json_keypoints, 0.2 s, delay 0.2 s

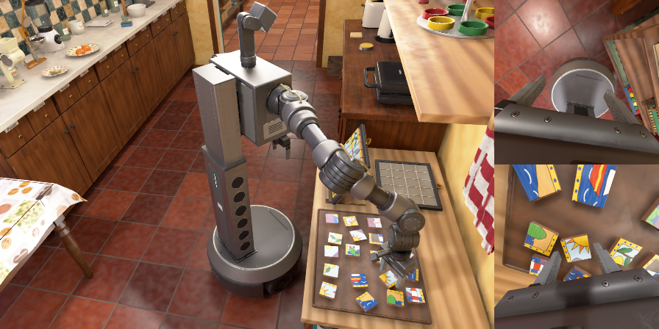R 67 -794 759, 0 -1 -100, 12 99 -1, 62. L 295 116 644, 0 0 -100, 0 -100 0, 110. Base. Camera -652 -1136 1826, 39 68 -63, 83 -55 -7
{"right": {"points": [67.1, -793.2, 879.1, 61.9, -834.8, 759.4, 72.1, -753.1, 758.8]}, "left": {"points": [294.8, 116.0, 763.6, 294.8, 51.1, 643.5, 294.8, 181.1, 643.6]}, "base": [0.0, 0.0, 0.000]}

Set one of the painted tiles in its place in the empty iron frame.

{"right": {"points": [67.4, -793.1, 864.5, 62.3, -834.9, 744.8, 72.4, -753.1, 744.1]}, "left": {"points": [294.9, 116.3, 763.3, 294.9, 51.3, 643.3, 294.9, 181.3, 643.3]}, "base": [0.1, 0.0, 0.000]}
